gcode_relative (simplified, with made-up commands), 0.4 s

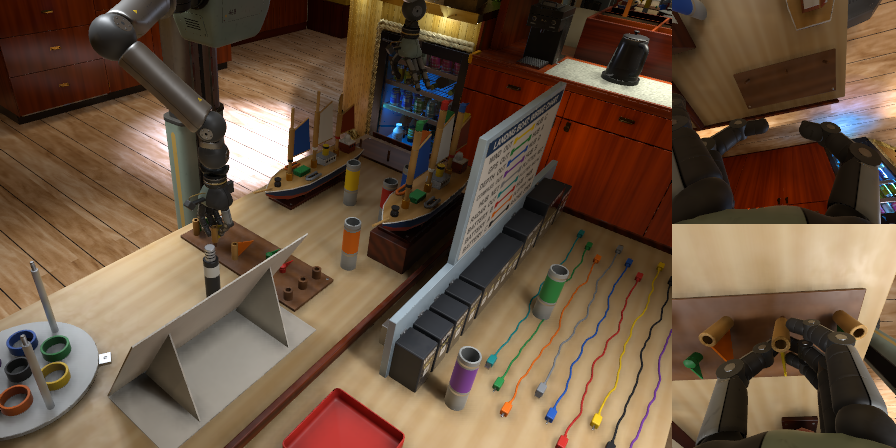R 411 -467 879, 0 -1 -100, -99 11 0, 0, tips 0 -10 144, 23 11 146, 0 6 147, -23 6 145. L 582 291 1141, 0 0 -100, -91 43 0, 32, tips 0 26 129, 23 -103 129, 0 -24 131, -23 -103 129. Base. Camera 1227 -1319 1726, -38 72 -57, 86 51 7

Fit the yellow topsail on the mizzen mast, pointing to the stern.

T1 G91 G1 X-0.1 Y-0.3 Z22.4
T2 G91 G1 X-0.3 Y-0.1 Z0.2 A0.0 B0.0 C0.0 S31.9
